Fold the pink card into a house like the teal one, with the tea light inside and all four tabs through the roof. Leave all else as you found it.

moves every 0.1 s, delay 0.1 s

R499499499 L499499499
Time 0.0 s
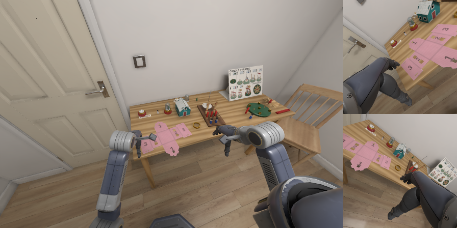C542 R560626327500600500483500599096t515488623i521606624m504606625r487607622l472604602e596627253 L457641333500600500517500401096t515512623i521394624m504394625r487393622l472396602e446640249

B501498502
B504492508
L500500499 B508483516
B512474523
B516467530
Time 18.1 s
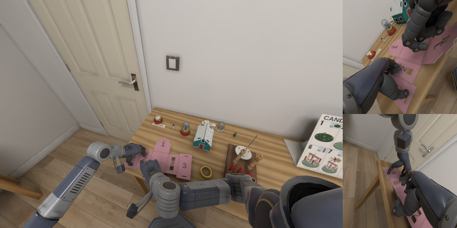C542 R473647300487597520446477581028t516517606i516577607m506544574r490540566l479539560e567632282 L452661323500600501428500431062t515491624i521415625m504414625r488413622l473412610e399624240

R507489536496500498500 Lt499500500
R508495538496500498500
R508502538497500498500
R508508537497500498500 Lm500493502
R507515535497500498500
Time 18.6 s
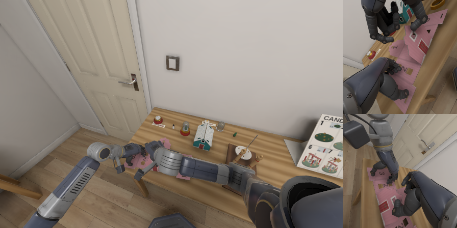C542 R477643319491599513445485582028t516517606i516577607m506544574r490540566l479539560e568627290 L452661323500600501428501431062t515491624i521415625m504414625r488413622l473412610e399624239

R506521532497500498500e507493506
R506526528496500498500t499499500
R506529524497500498500
R504526517 Lt498500500i501499500
R502521509
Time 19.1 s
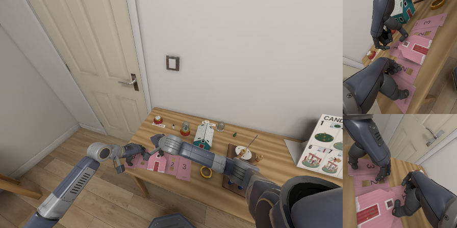C542 R480655336496600506444493583029t516517607i516577607m506544574r490540566l479539560e571625292 L452661323500600501428501431062t515492624i521415625m504414625r488413622l473412610e399624239

R501516505500500500500 Lm499492502
R501511503
hold
R501503501t500501500
hold
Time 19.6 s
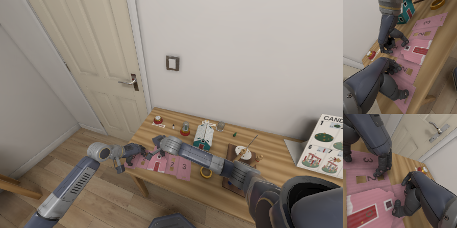C542 R481662339496600506444493583029t516517607i516577607m506544574r490540566l479539560e572626290 L452661323500600501428501431062t515492624i521414625m504414625r488413622l473412610e399625239

Lt499501501
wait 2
Lm501492502
L500511499
Lt500499500i499502500m501499501
Lt501494499i499504500m500502500
Lt501489499i499506500m500503500
Rt500499500
Lt501491500i500504500
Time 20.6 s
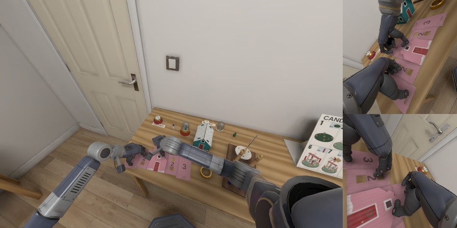C542 R481662339496600506444493583028t516517607i516577607m506544574r490540566l479539560e571626290 L453661324500600500428500431061t515491624i521415625m503415625r488413622l473412610e398624240

Lt500495500i500503500m501501500
Lt500498500i500502500m501500500
Lt500499500i500501500
Lt500501500
hold
Li500500501m500499501
Rt499500500 Lt500502501
hold
Lt500502500
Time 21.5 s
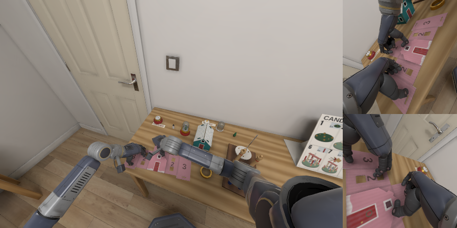C542 R481662339496600506444493583029t516517607i516577607m506544574r490540566l479539560e571626290 L453661323500600500428500431058t515488624i521415625m504416625r488413622l473412610e398624240

Lt500503500
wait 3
R500502502
R501500507
R503498515500501500500
R506497523498506499500
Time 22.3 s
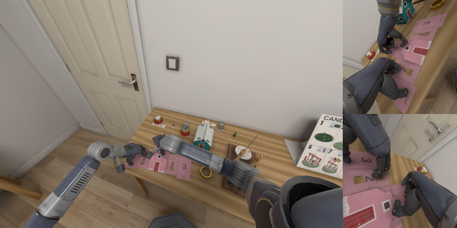C542 R481661341496600506445493583029t516517607i516577607m506544574r490540566l479539560e571626291 L453661323501600500428500431058t515488624i521416626m504416625r488413622l473412610e398624240

R508496526497511498500e493490516 Li500499500
R509498519497514498500e492493511
R510500511497516499500t501500500e493499504
R510501506497517500500 L499511498499500502500
R511501506497517499500
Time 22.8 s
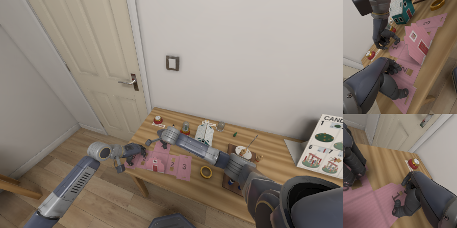C542 R486661351499600500466500594029t516517607i516577607m506544574r490540566l479539560e568622296 L453661323500600500428500431058t515489624i521416625m504416625r488413622l473412610e398624239

R511501507497516499500 L499510498
R510501507497516499500
R511502506497516499500
R510501506497515499500
R506501504498509499500
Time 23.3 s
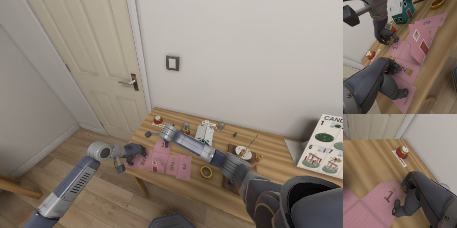C542 R493661354500600494497506600029t516517607i516577607m506544574r490540566l479539560e564623296 L453661323500600500428500431058t515489624i521416625m504416625r488413622l473412610e399624239

hold
hold
R500500499500500500500
hold
R500500500
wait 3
R500506499
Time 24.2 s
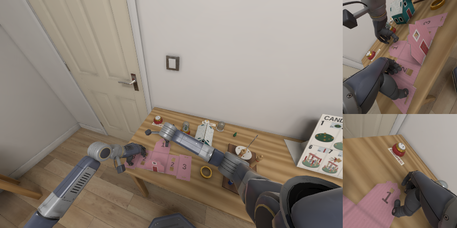C542 R493661355500600493502507600029t516517607i516577607m506544574r490540566l479539560e563623297 L453661323500600500428500431058t515489624i521416625m504416625r488413622l473412610e399624239

R500511499e502501498
R500511499
R499508499
R499504497 L499511498
R499501495
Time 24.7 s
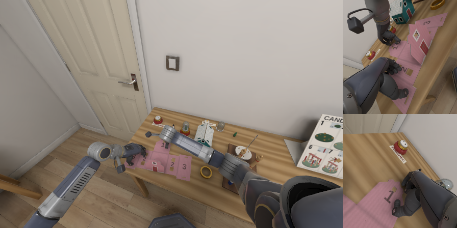C542 R493666354500600493502507600029t516517607i516577607m506544574r490540566l479539560e563623296 L453661323500600500428500431058t515489624i521416625m504416625r488413622l473412610e398624239

R498501494
R498501495i500499501
R499501496
R499500497
R499498498i501496500
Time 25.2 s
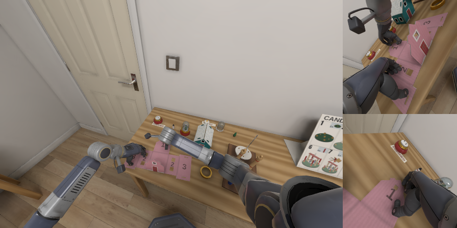C542 R493665352500600494502506600030t516517607i516580608m506544574r490540566l479539560e563624295 L453661323500600500428500431058t515489624i521416625m504416625r488413622l473412610e398624239

R499495498i501495499
R498491498i501495499
R498488497
R498485495i501494499
R497483494i501494498
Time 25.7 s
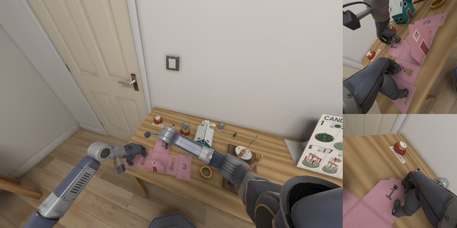C542 R493662352500600493503507600030t516517607i516579608m506544574r490540566l479539560e563623296 L453661323500600500428500431058t515489624i521416625m504417625r488413622l473412610e398624239

R497481491
R496480488i501493498e500494506
R495480486
R495482484
R495484481i501494499
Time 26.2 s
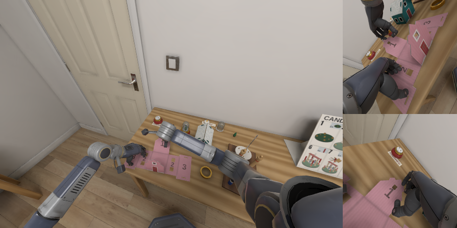C542 R492651348500600494503506600029t516517607i516578607m506544574r490540566l479539560e562621298 L453661323500600500428500431058t515489624i521416625m504417625r488413622l473412610e398624239

R495486481i501494499
R498489488496499500500
R500490496494499500500
R501493500i500499500
R500497501498500500500i500501501
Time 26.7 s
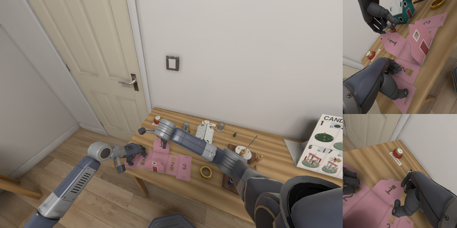C542 R491644341500599489502511599026t516517607i517572606m506544574r490540566l479539560e561620300 L453661323500600500428500431058t515489624i521416625m504416625r488413622l473412610e399624239

Ri499504501
Ri499504501
hold
Ri500502500
hold
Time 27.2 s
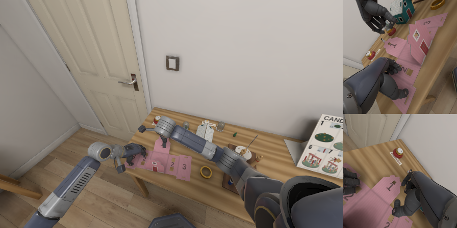C542 R491643341500599488502512599029t516517607i516576607m506544574r490540566l479539560e560619301 L453661323500600500428500431058t515489624i521416625m504416625r488413622l473412610e399624239

hold
R504512515496500500500
R507525529491500500500
R506533529492500500500e501498503
R504534521495499501500e501501500
R501523508498497501500
